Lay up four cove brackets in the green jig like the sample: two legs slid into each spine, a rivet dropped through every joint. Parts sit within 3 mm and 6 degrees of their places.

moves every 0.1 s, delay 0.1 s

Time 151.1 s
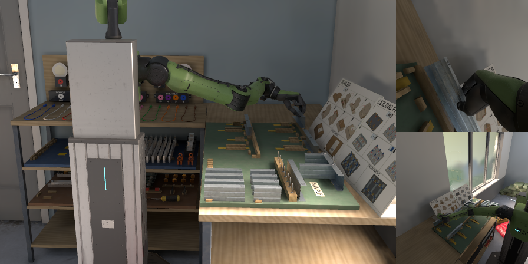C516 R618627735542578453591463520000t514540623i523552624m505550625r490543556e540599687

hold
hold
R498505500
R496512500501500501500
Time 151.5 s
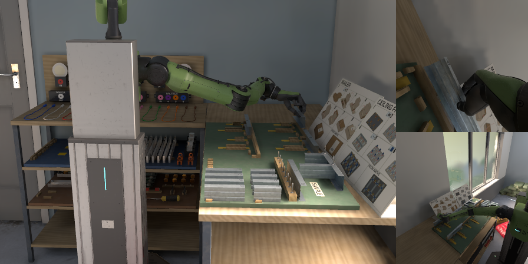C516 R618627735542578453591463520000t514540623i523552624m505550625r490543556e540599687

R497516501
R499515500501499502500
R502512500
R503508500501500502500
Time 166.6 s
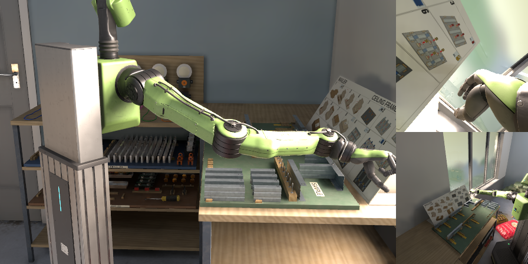C516 R635628531544578455583445486028t515525624i523568625m506568626r490540566e520598543

R484488500494512511500
R481488502495512512500
R478488504496511512500
R476487504497510513500
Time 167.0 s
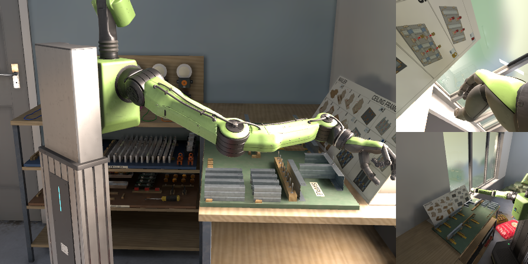C516 R627623531522579443587457475028t515525624i523568625m506568626r490540566e523598546

R475487506498510514500
R474488507499509514500
R478490507499507511500
R483493506500505509500
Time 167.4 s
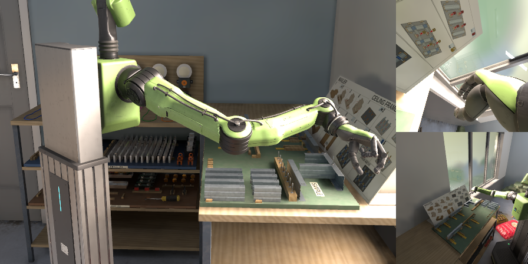C516 R616617533498579439589474463028t515525624i523568625m506568626r490540566e525597549

R487502507502503509500
R491510511503501510500
R491516517505500512500
R489518523507500515500
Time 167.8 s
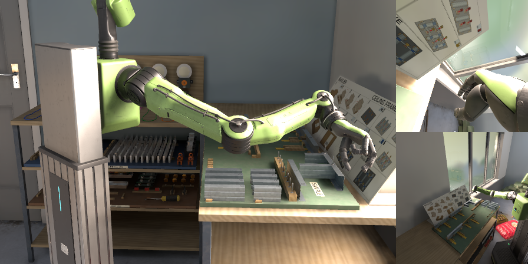C516 R610618537484579441590487459028t515525624i523568625m506568626r490540566e526598553

R488517527507498516500
R489515528507497516500
R491511525506497513500
R493507520505497510500
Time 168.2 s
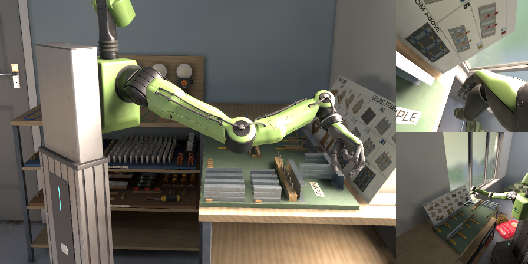C516 R604625548467579449591512461028t515525624i523568625m506568626r490540566e530601562

R496503511
hold
R500500500
R500500500
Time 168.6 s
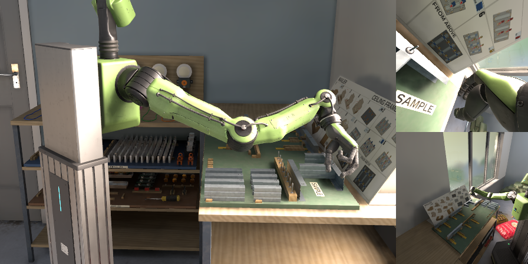C516 R602627554461578451591522464028t515525624i523568625m506568626r490540566e531602566

hold
B498500493
B494500482
B489500469
R499499497 B484501457
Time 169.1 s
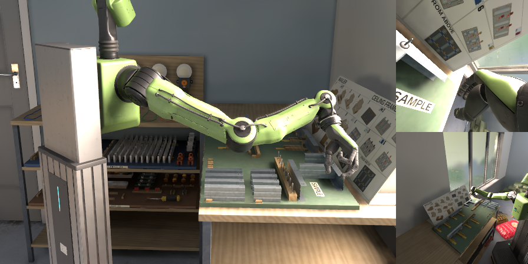C516 R601627552461578452590522463028t515525624i523568625m506568626r490540566e529602563

R499499497 B480501446
B477501438
R499499499501500500500 B475502432
B474502426
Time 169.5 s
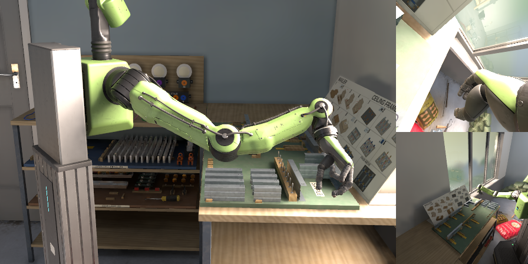C516 R586627521454578458584522451028t515525624i523568625m506568626r490540566e514602541

R499499500500500500500 B473502425
B472502425
B473502426
B475502430
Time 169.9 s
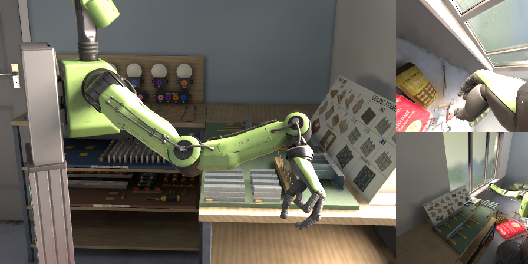C516 R547627472445578471569523431028t515525624i523568625m506568626r490540566e487601513

B477502437
B480501446
B484501456
B488501466
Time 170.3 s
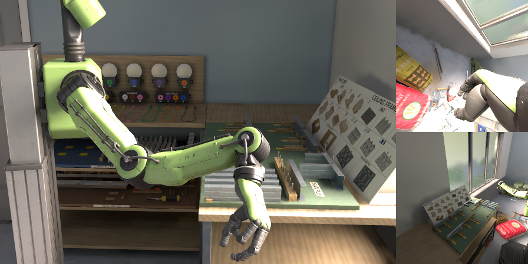C516 R510627443441578482554523419028t515525624i523568625m506568626r490540566e459601494

R502500502 B492501477
hold
R502500502500500500500 B499500503
B500500514
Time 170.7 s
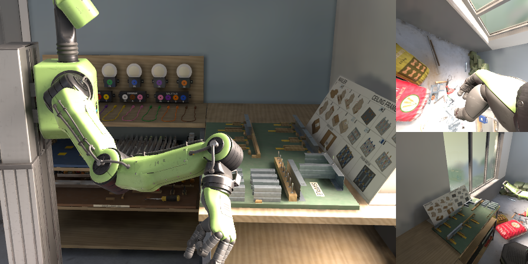C516 R495627434440579486548523415028t515525624i523568625m506568626r490540566e448601489

B500500525
R500500501 B500500536
B500500545
R501500502 B500500554
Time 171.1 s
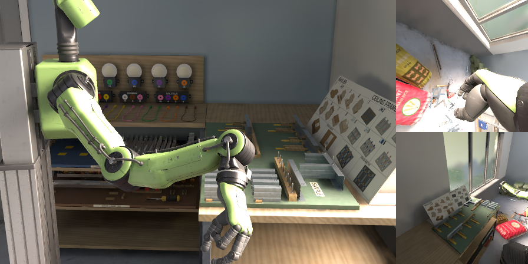C516 R506627442441579483554523419028t515525624i523568625m506568626r490540566e455601494

B500500562
B500500569
R500499501 B500500574
R500499501500499500500 B500501576
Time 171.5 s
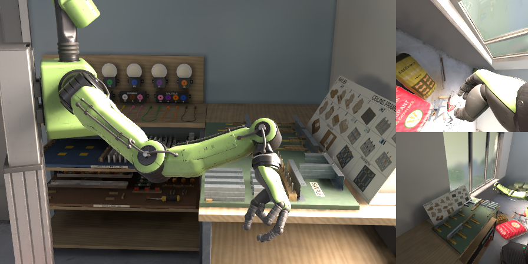C516 R532627468445579472568523430028t515525624i523568625m506568626r490540566e472602509

B500501579
B500501580
B500501580
B500501577
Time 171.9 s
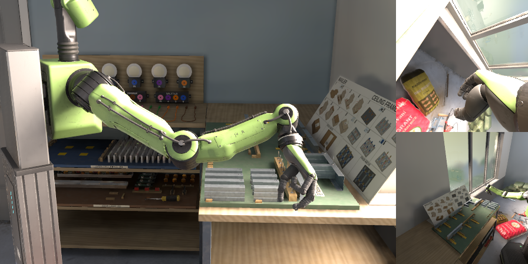C516 R558627507453579459583523449028t515525624i523568625m506568626r490540566e490602532

B499501572
B499501566
B500501560
B500501553
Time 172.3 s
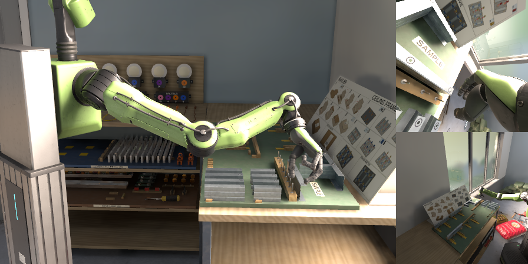C516 R573627547463578450592523468028t515525624i523568625m506568626r490540566e501602557

B500501544
R500500499 B499501533
B499501523
R500499498500501500500 B500501512
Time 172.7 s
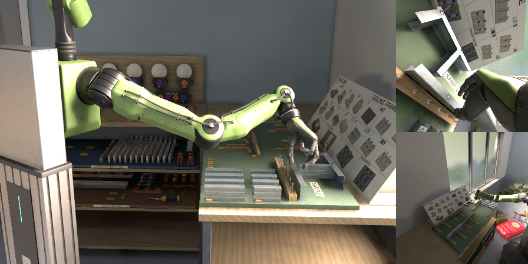C516 R578627572470578446595523480028t515525624i523568625m506568626r490540566e506602573

R500499498
hold
hold
hold
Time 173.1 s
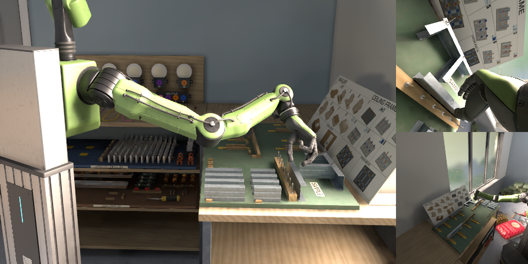C516 R579627577471578445596523482028t515525624i523568625m506568626r490540566e506601576

hold
hold
B500500500
hold
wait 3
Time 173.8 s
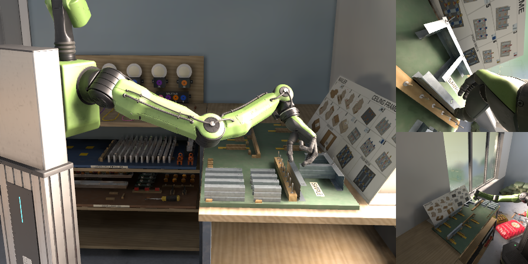C516 R579627577471579445596523482028t515525624i523568625m506568626r490540566e506601576

R498506494498501500500
R497514488496502501500
R497519490
R499520497498501500500
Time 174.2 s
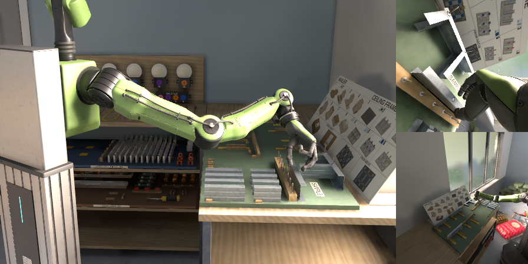C516 R578631574469576443595523480028t515525624i523568625m506568626r490540566e506603574

R499517500
R500512500
R500506500
hold
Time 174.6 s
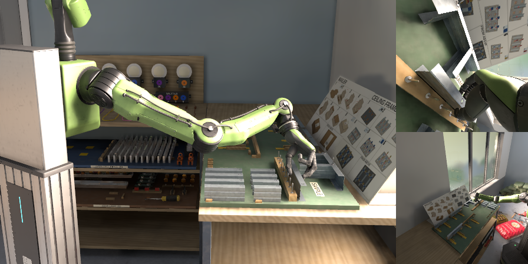C516 R578637573469576442595522479028t515525624i523568625m506568626r490540566e504605574

R500500501
hold
Rt500504500i500496500m500495500
R499500500t500505500
R498501500t500505500i500495500m500494500
R498502501t500504500i500495500m500494500
